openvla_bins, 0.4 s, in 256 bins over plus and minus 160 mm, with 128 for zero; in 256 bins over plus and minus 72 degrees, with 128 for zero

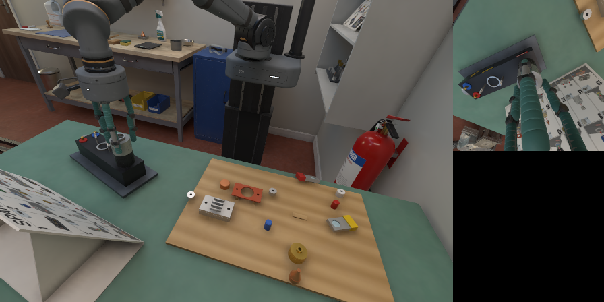R -301 -28 601, -8 80 60, 96 22 -17, 60. Base. Camera 507, 8 -80 -60

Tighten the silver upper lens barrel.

128 128 129 135 62 79 120 128 128 128
